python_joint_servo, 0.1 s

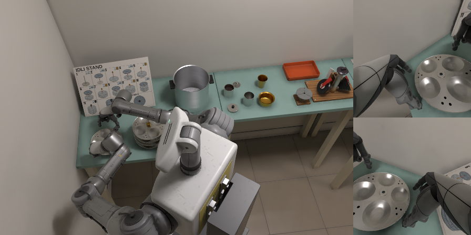R joints 34 22 -18 69 44 -59 -6, 746 -233 39, -7 16 -98, 91 40 0, 61, tips 10 -2 134, 16 103 136, 7 47 80, -11 44 71. L joints 57 9 -86 72 21 -79 123, 667 -78 38, 9 -15 -99, -86 -50 0, 60, tips 10 1 135, 16 -103 136, 7 -47 76, -11 -44 68. Torso joints 900. Base. Camera -208 413 1564, 35 -47 -81, -84 -54 -5
right.servo_j([0.595, 0.382, -0.317, 1.202, 0.774, -1.033, -0.106])
right.gripper.move(0.061)
right.move_thumb(0.010, -0.002, 0.134)
right.move_index(0.016, 0.103, 0.136)
right.move_middle(0.007, 0.047, 0.080)
right.move_ring(-0.011, 0.044, 0.071)
left.servo_j([1.001, 0.153, -1.496, 1.254, 0.361, -1.384, 2.144])
left.gripper.move(0.060)
left.move_thumb(0.010, 0.001, 0.135)
left.move_index(0.016, -0.103, 0.136)
left.move_middle(0.007, -0.047, 0.076)
left.move_ring(-0.011, -0.044, 0.068)
torso.move(0.900)
base.move(0.000, 0.000, 0.000)

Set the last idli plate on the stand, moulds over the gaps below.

right.servo_j([0.589, 0.367, -0.326, 1.166, 0.770, -0.996, -0.123])
right.move_middle(0.007, 0.047, 0.079)
right.move_ring(-0.010, 0.044, 0.071)
left.servo_j([0.985, 0.126, -1.508, 1.192, 0.345, -1.343, 2.147])
left.move_index(0.017, -0.104, 0.136)
